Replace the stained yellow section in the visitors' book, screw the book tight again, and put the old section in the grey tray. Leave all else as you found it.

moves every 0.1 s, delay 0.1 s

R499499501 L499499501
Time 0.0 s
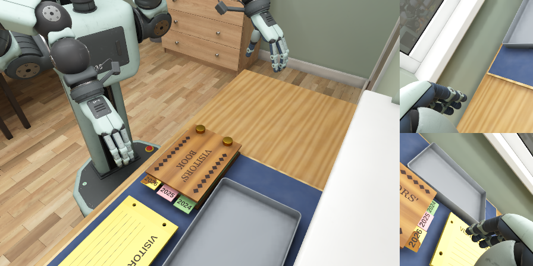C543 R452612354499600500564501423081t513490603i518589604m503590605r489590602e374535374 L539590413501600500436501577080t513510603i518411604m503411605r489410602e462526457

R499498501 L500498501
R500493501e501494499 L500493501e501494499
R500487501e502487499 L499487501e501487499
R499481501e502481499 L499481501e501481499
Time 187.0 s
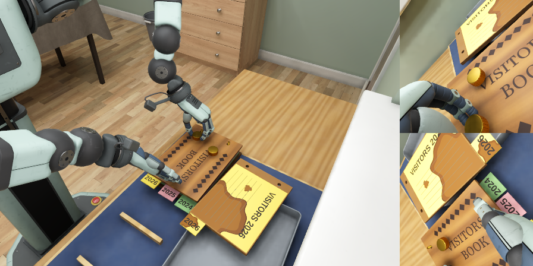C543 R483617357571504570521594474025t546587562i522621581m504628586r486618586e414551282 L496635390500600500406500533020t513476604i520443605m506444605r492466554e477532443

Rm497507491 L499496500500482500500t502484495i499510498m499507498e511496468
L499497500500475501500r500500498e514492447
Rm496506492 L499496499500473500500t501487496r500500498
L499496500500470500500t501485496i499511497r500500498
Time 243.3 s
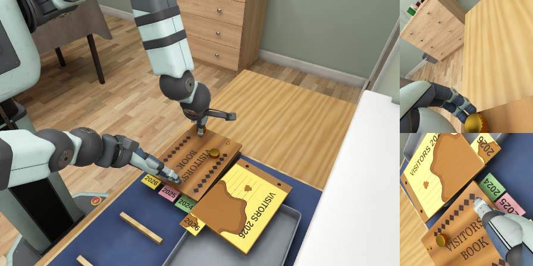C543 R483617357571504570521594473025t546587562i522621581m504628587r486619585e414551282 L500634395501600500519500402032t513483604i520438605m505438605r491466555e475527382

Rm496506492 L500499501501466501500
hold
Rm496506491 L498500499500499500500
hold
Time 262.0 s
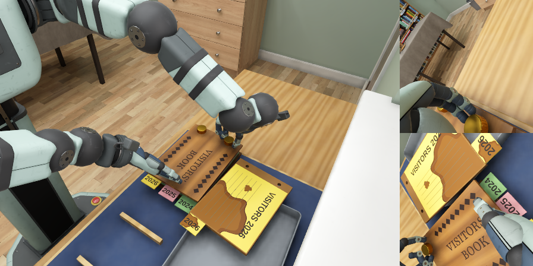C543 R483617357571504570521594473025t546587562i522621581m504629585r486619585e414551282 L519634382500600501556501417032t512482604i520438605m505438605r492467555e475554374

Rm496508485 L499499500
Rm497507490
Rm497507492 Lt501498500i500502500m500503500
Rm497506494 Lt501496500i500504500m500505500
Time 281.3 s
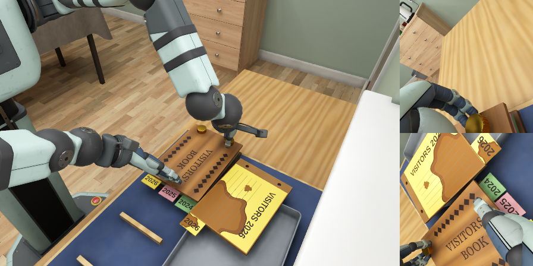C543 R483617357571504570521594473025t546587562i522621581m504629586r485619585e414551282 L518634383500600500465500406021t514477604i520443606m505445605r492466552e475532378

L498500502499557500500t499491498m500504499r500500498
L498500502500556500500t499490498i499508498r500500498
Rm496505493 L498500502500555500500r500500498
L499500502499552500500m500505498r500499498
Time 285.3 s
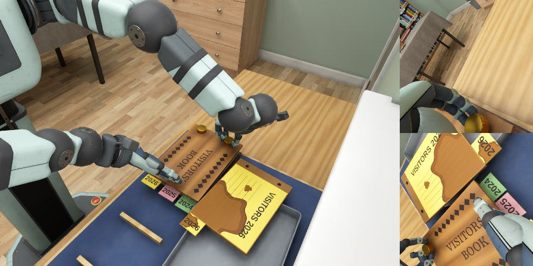C543 R483616357571504570521594473025t546587562i522621581m503629586r486619585e414551282 L519634383500600501552501414021t513477604i520443605m505444605r492466554e475553374

Rm497503495 L498499501499547500500
Rm497506492 L497498501500556500500t501489497m500505498r500500498
Rm497506491 L498499501500557499500r500500498
Rm497506491 L498499502499557499500i499507498r500500498
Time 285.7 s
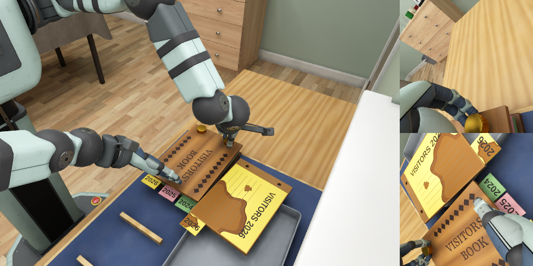C543 R483617357571504570521594473025t546587562i522621581m504628587r486619585e414551282 L518635383500600500478500402020t514477604i520443605m505445605r492466552e474535377

Rm497506491 L498499502499556500500r500500498
Rm497502495 L498499502500556500500
Rm497506491 L499500502500556500500t499489497r500499498
Rm497506490 L499500502499554500500e504484520
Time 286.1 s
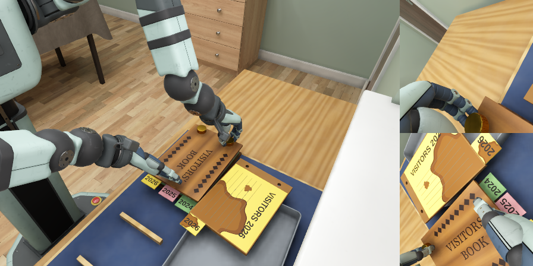C543 R483617357571504570521594473025t546587562i522621581m504628587r486619585e414551282 L518635384500600500413500450020t514476604i520443605m505445605r492466549e473523382

Rm497506489 L499499502499552500500
L499500502499549500500i499508498r500499499
L500500502499547500500
Rm496505491 L500499502499535499500
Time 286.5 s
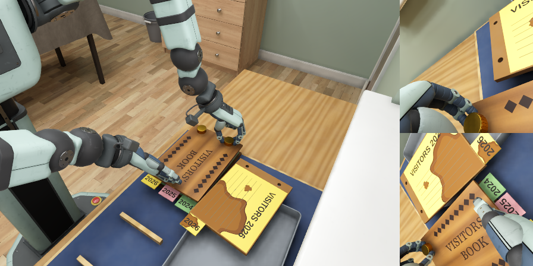C543 R483617357571504570521594473025t546587562i522621581m504628584r486619585e414551282 L518635384499600500402500521020t513476604i520442605m505444605r492465548e477519396

L500499501500518499500t499491498i499509498m500506498r500499499
L500499501
Rm496506494r500499500
Rr499502497 L499499501500500500500
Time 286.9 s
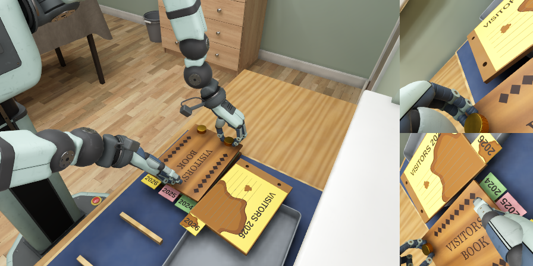C543 R483617357571503570521594474025t546587562i522621581m503628583r486619586e414551282 L519635384500600500407500536020t513477604i520443605m505445605r492464547e478519399

Rm497506494
Rm497506494
Rr500503496 Lt499495498i500504499m500502499
Rm496505494 L499499501500499500500t500501500i500501500m500501500
Rm496505495 L498499501500489500500i500499500m500499500
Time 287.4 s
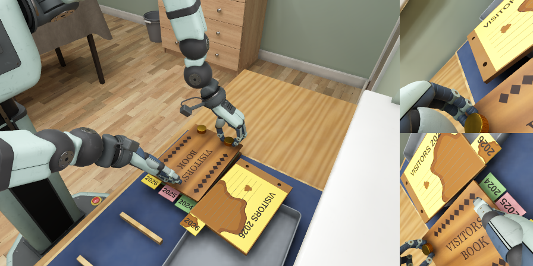C543 R483617357571504570521594473025t546587562i522621581m504628585r485619586e414551282 L519635384500600500407500536021t513477604i520443605m505444605r492464547e478519399

L497500501500472501500t500501500
Rm496504496 L497500500501459501500t500501500i499499500m500499500
Rm496505494 L498499499501452500500m500499500
L499499499501448499500t500504500i499498499m500497499
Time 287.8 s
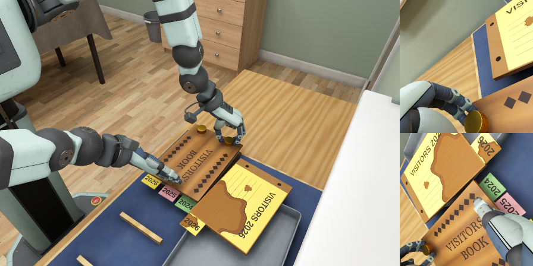C543 R483617357571504570521594473025t546587562i522621581m504628586r486619585e414551282 L518635384499600499400499493024t513478604i520440606m505442605r492464547e475520388

L499499499501444499500i500498499
Rm497506492 L499499498501443500500i500498500m500497500r500500501
L499499498501443500500i500500501r500501504
L500499498501443500500r500501504
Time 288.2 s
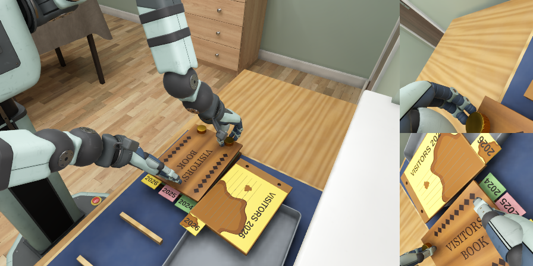C543 R483617357571504570521594473025t546587562i522621581m504629586r485619585e414551282 L518634384500600500437500422030t513482604i520438605m505439605r492464547e474528379

L500500499501443500500t499501501i500501500r500501505
Rm496506492 L500500499501444500500r500501504
L500500500501444501500r500501504
Re500503499 L501500499500447500500e498549491
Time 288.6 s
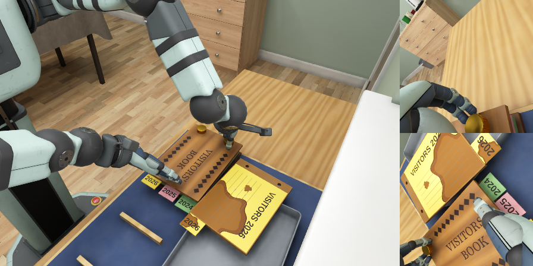C543 R483617357571504570521594474025t546587562i522621581m504629586r485619585e414551282 L518634383500600501527501404031t513483605i520439605m505439605r492466554e475546375

L500499498499465500500
L499497499500486500500
hold
hold
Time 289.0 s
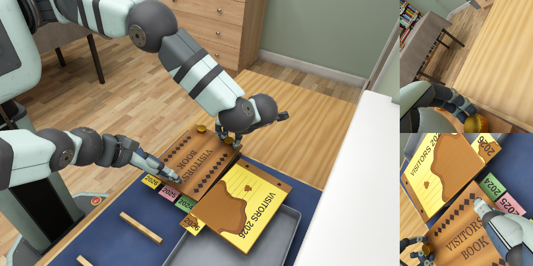C543 R483616357571504570521594473025t546587562i522621581m504629586r485619585e414551282 L519634383500600501556500417031t512483605i520439605m505439605r492466555e475554374

Lt500497500i500502500
L498499500t500494500i500505500m501504501
Lt500493500i500505500
Rm496505492r500499500 Li500501500m500505500
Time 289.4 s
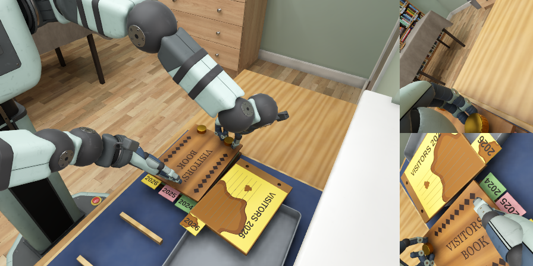C543 R483616357571504570521594474025t546587562i522621581m504629586r485619585e414551282 L518634382500600501555501417024t513478605i520441606m506442606r492466555e475553374

Rr500502497 L499499500499501500500t500498499i500502499m500501499
Rm496505491 L499499500499505500500t501493498i499505499m500502499r500500499
Rm496505491 L498499501500524500500t501491497i499507498m500503498r500500497
Rm496505491 L497499502500544500500m500504499
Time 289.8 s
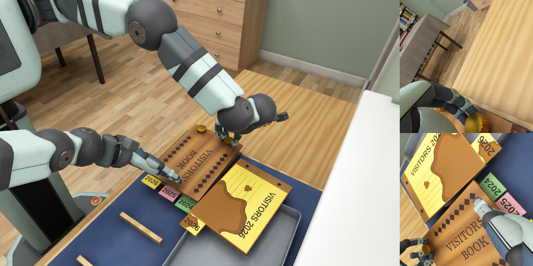C543 R483617357571504570521594473025t546587562i522621581m504628587r486619586e414551282 L518634383500600500543500409021t513476604i520442605m505443605r492466554e475549374

Rm496505491 L497499502500555500500r500500498e497454504
Rm497505490 L497499501499557500500t500490497r500500498
L497499502499556500500t500489497i499507499m500504499r500500498
Rm497506488 L498499502499557499500t500488497r500500498
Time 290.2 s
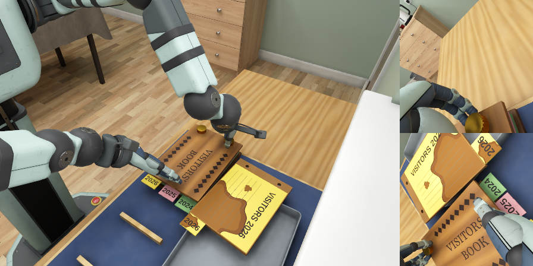C543 R483617357571504570521594473025t546587562i522621581m504628585r486619585e414551282 L518634383500600500462500407020t514476604i520442605m505444605r492466551e473531377

Rm497507488 L499499502500557499500i499509498r500500498
Rm497505493 L499499502500556500500t499488497r500500498
L499500502499554500500r500499498
Rm497505495 L499500502499552500500t499489497m500505498
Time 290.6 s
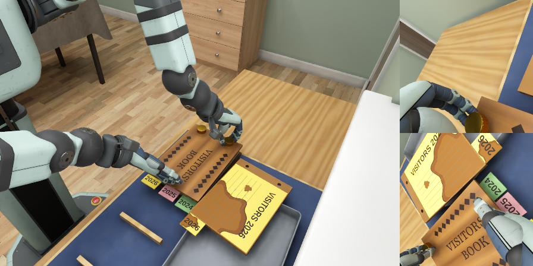C543 R483617357571503570521594474025t546587562i522621581m504628582r486619585e414551282 L518635384500600500406500465020t513475604i520442606m505443605r492466549e473522383

Rm497505495 L499499502499550499500
Rm497505496 L500499501499547500500r500499499
L500499501499538500500
L500498500499522499500
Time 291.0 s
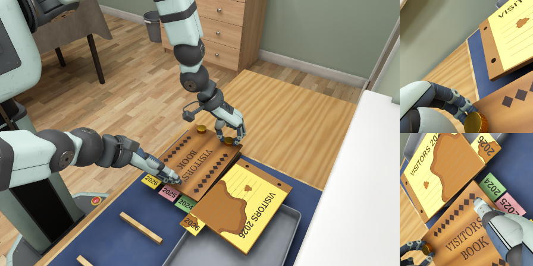C543 R483617357571504570521594473025t546587562i522621581m504628584r486619585e414551282 L518635384500600500405500530020t512475604i520441606m505443605r492464547e477519397

L500499500
Rm496505495
Lt500493498i499508498m500503499
Rm496506493 Lt500496499i499504499m500502499
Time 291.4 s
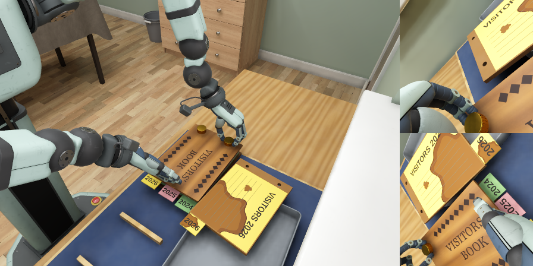C543 R483617357571504570521594473025t546587562i522621581m504628586r486619585e414551282 L518635384500600499407501536020t512476604i520442605m505443605r492464547e477519398

Rm497505494 Lt500499500i500501500m500501500
Rr500499500 L498499500500492500500t500499500i500499500m500499500
Rm497504495r500502497 L498500500501475501500t500500499
Rm496504495 L497500500501461501500t500501500i500499500m500499500
L498499499501453500500i500499500m500499500
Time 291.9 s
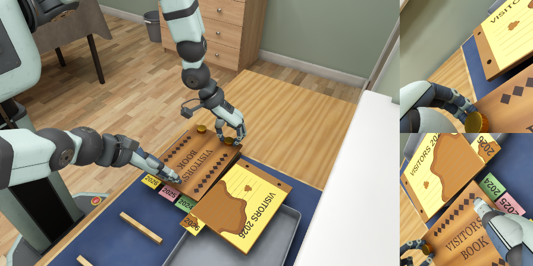C543 R483617357571504570521594473025t546587562i522621581m504629586r486618586e414551282 L518635384499600500401499513023t512476604i521440606m505441605r492464547e475519391

Rm496504495 L499499499501448499500t500504501i500496500m500496500
L499499499501445499500t500504500
L499499499501444500500t500504500i499499500m500498500r500501502
Rm497505494 L499499499501443500500t500503500i499502500r500501504
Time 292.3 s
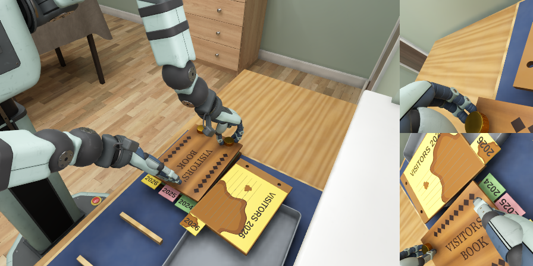C543 R483617357571504570521594473025t546587562i522621581m504628586r486619586e414551282 L518634384500600500419500441030t512480605i521436606m505438605r492464547e473525380

L500499499501442500500m500501500r500501504
L500499499501443500500t501502500r500501505
Rm496505493 L500500499501444500500r500501504
L500500499501444500500
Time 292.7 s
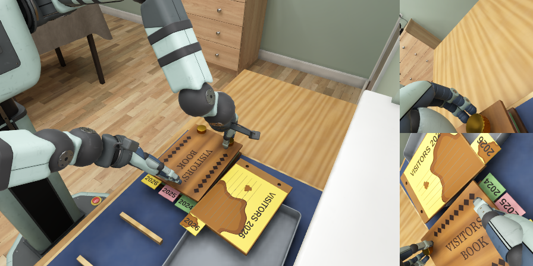C543 R483617357571504570521594473025t546587562i522621581m504628587r486619585e414551282 L518634383501600500492501400032t512483605i520438606m505438605r492466553e475539376

Rm497506492 L500500500500444500500r500500502e500552491
L500499498499460500500
L500498498499484501500
hold
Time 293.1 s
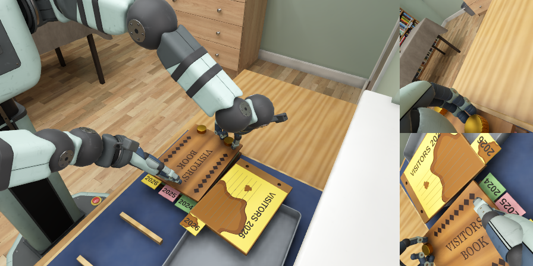C543 R483617357571504570521594473025t546587562i522621581m504629586r486619585e414551282 L519634382500600500555500416032t513483605i520438606m505438605r492466555e475554374

Rm497505493 L498499501500500500500
hold
Rm496505493 Lt500499500i500502500m500501500
Rm496506492 Lt500496500i500506500m500504500
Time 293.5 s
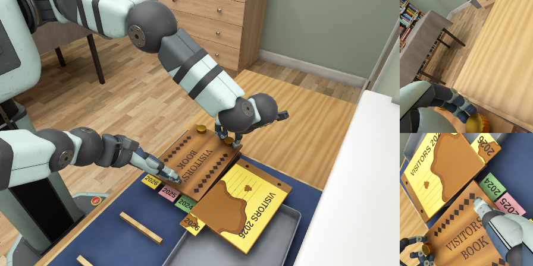C543 R483617357571504570521594473025t546587562i522621581m504629586r486619585e414551282 L518634382500600501556500417032t513483605i520438606m505438605r492466556e475554374

L499500501t500495500i500507500m500505500
Rm496506491 Lt500495500m500505500
Rm496505492 L499500501500501500500t500495500i500501499m500504500
Rm496504494 L499499500t500497499i500505498m500501499
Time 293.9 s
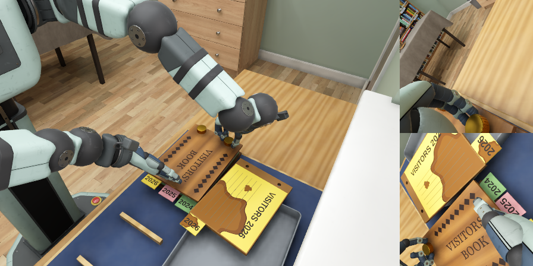C543 R483616357571504570521594474026t546587562i522621581m504629586r486619585e414551282 L518634383500600500555500417023t513479605i520443606m505443606r492466556e475554374

Rm496506491r500499500 L499499500500501500500t501492498i499507498m500503498r500500498
Rr499502497 L499500501500516500500t501489497i499509498m500505498
L498500501499538500500r500500497
L497499501499551500500t501489497i499509498m500506498
